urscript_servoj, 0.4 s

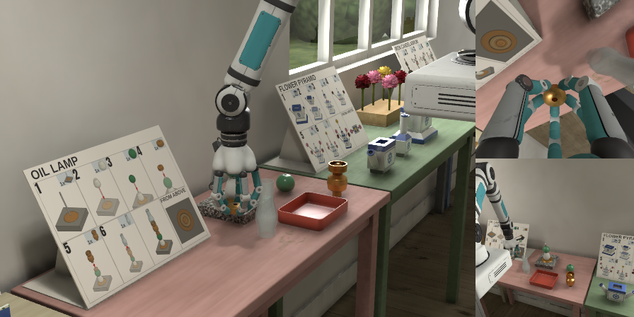R joints -22 58 96 0 26 -159, 552 199 109, 0 0 -100, -100 -2 0, 34, tips 0 -24 146, 23 -7 147, 14 20 147, -15 21 146, -24 -8 146. Torso joints 891. Camera -245 1483 687, 50 -81 -29, -85 -52 -1
servoj([-0.3840, 1.0175, 1.6806, -0.0039, 0.4472, -2.7778])
rq_move(200)
set_thumb([0.000, -0.024, 0.146])
set_index([0.023, -0.007, 0.147])
set_middle([0.014, 0.020, 0.147])
set_ring([-0.015, 0.021, 0.146])
set_little([-0.024, -0.008, 0.146])
set_torso([0.891])

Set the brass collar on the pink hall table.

servoj([-0.4441, 1.2001, 1.5762, 0.0105, 0.3675, -2.8064])
rq_move(225)
set_thumb([0.000, -0.013, 0.141])
set_index([0.005, -0.002, 0.137])
set_middle([0.004, 0.005, 0.137])
set_ring([-0.005, 0.006, 0.138])
set_little([-0.008, -0.002, 0.137])
